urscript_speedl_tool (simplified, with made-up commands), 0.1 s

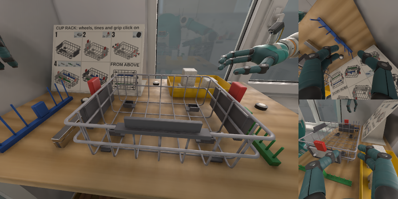R 250 88 339, -95 29 -14, -17 -8 98, 46, tips 0 -31 145, 12 31 147, -12 31 147. L -362 53 289, -4 99 11, -67 -11 73, 46, tips 0 32 145, 12 -31 146, -12 -31 146. Base. Head -16 31. Camera 231, 0 51 86, 100 0 0

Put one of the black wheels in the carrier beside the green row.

right: speedl(in_tool([-0.029, -0.012, -0.027, -0.04, -0.10, -0.02]), a=5)
right: rq_move(162)
right: set_thumb([0.000, 0.000, 0.000])
right: set_index([0.000, 0.000, 0.000])
right: set_middle([0.000, 0.000, 0.000])
left: speedl(in_tool([-0.032, -0.008, 0.001, -0.11, -0.03, 0.31]), a=5)
left: rq_move(163)
left: set_thumb([0.000, 0.000, 0.000])
left: set_index([0.000, 0.000, 0.000])
left: set_middle([0.000, 0.000, 0.000])
set_base([0.000, 0.000, 0.00])
set_head([0.00, 0.00])
